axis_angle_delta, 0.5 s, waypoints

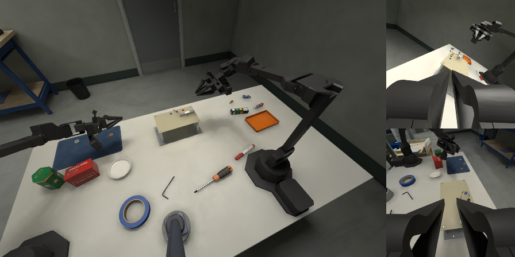R 428 -262 245, 4 84 -54, 100 -7 -3, 18. L 474 109 171, 14 -97 -18, -86 -21 46, 3. Camera -88 -29 664, 60 -24 -77, -37 -93 0

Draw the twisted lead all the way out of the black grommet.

right position: 6.0 5.1 -5.3; rotation: -0.95 -0.14 0.27 16.6
left position: 10.3 -2.3 -4.1; rotation: 0.08 0.98 0.15 11.4
